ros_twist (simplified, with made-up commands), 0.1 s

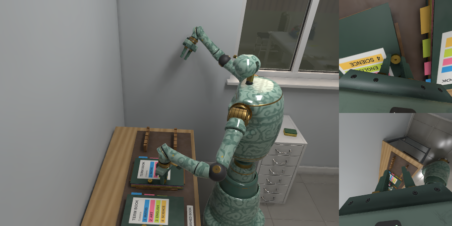R 594 -313 501, 31 48 -82, -45 -69 -57, 34. L 378 485 63, 1 0 -100, 10 99 0, 25. Base. Camera -64 1501 1193, 33 -79 -52, -91 -40 3

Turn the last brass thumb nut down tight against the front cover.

right_twist: {linear: {x: 0.000, y: 0.000, z: 0.000}, angular: {x: 0.00, y: 0.00, z: 0.00}}
right_gripper: {position: 0.034}
left_twist: {linear: {x: 0.000, y: -0.004, z: 0.000}, angular: {x: -0.01, y: 0.01, z: -2.02}}
left_gripper: {position: 0.013}
cmd_vel: {linear: {x: 0.000, y: 0.000}, angular: {z: 0.00}}
